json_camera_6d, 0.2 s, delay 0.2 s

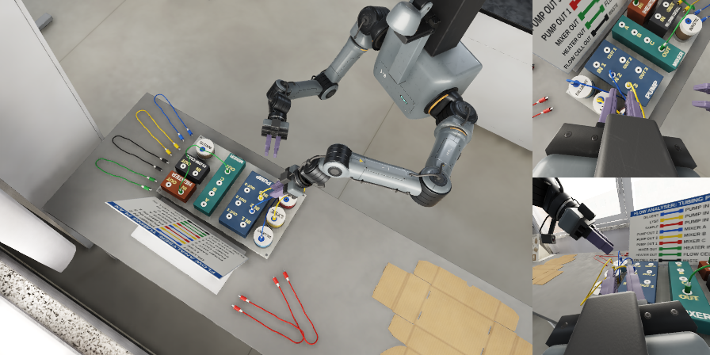R 17 -89 1507, -16 89 -42, -99 -16 3, 20. L 31 45 1429, -61 33 72, 12 -86 49, 18. Base. Camera 2249, 4 -42 -91
{"right": {"position": [0.017, -0.089, 1.507], "rotation": [0.043, -0.423, -0.905, -0.986, -0.164, 0.030], "gripper": 0.020}, "left": {"position": [0.031, 0.045, 1.429], "rotation": [-0.782, -0.386, -0.489, 0.118, -0.862, 0.493], "gripper": 0.018}, "base": [0.000, 0.000, 0.000]}

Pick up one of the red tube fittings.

{"right": {"position": [0.017, -0.089, 1.507], "rotation": [0.043, -0.423, -0.905, -0.986, -0.164, 0.029], "gripper": 0.020}, "left": {"position": [0.057, 0.061, 1.335], "rotation": [-0.791, -0.565, -0.234, 0.233, -0.632, 0.739], "gripper": 0.018}, "base": [0.000, 0.000, 0.000]}
